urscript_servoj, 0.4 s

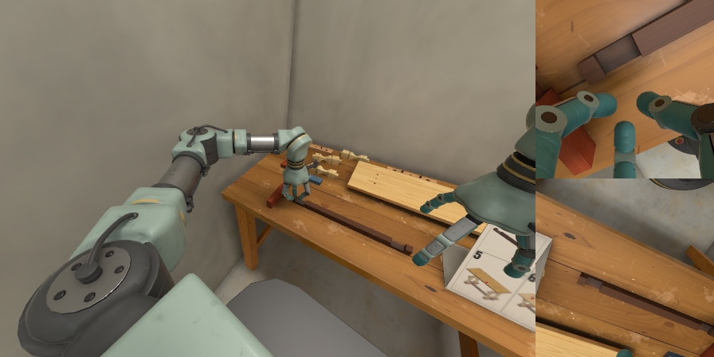R joints 104 30 -80 107 -119 128 125, 439 -109 273, 0 0 -100, 0 100 0, 142, tips 0 -82 147, 71 41 147, -71 41 147. L joints 84 46 -90 91 -124 98 -69, 551 267 72, 6 -6 -100, 10 -99 6, 19, tips 0 20 147, 14 -8 147, -14 -8 147. Torso joints 332. Base. Head 37 40. Camera 94 53 577, 61 47 -65, 61 -79 0
servoj([1.8186, 0.5153, -1.3944, 1.8686, -2.0714, 2.2361, 2.1792]) # right
rq_move(0) # right
set_thumb([0.000, -0.082, 0.147]) # right
set_index([0.071, 0.041, 0.147]) # right
set_middle([-0.071, 0.041, 0.147]) # right
servoj([1.4717, 0.7979, -1.5624, 1.5897, -2.1687, 1.7078, -1.1995]) # left
rq_move(222) # left
set_thumb([0.000, 0.020, 0.147]) # left
set_index([0.014, -0.008, 0.147]) # left
set_middle([-0.014, -0.008, 0.147]) # left
set_torso([0.332])
set_base([0.000, 0.000, 0.0000])
set_head([0.6529, 0.6978])

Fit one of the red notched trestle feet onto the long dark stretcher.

servoj([1.4696, 0.8449, -1.5461, 1.4935, -2.0849, 1.6883, -1.3601]) # left
rq_move(151) # left
set_thumb([0.000, 0.037, 0.147]) # left
set_index([0.031, -0.018, 0.146]) # left
set_middle([-0.032, -0.018, 0.146]) # left
set_head([0.6518, 0.6978])
